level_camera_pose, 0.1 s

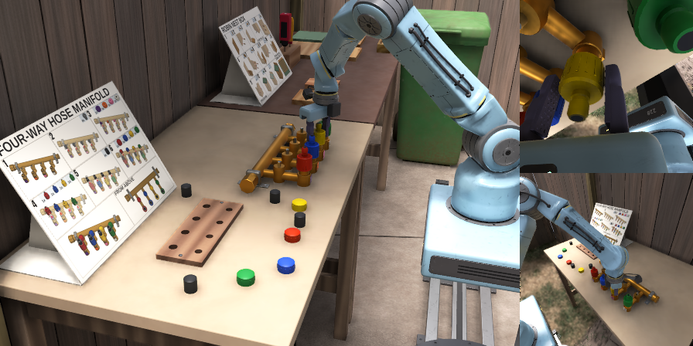R 174 589 1471, 0 100 1, 77 0 64, 47. Camera 662, 0 44 90, 100 0 0
R544647618500600501577500564047

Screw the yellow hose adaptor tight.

R544647617501600502577498563052
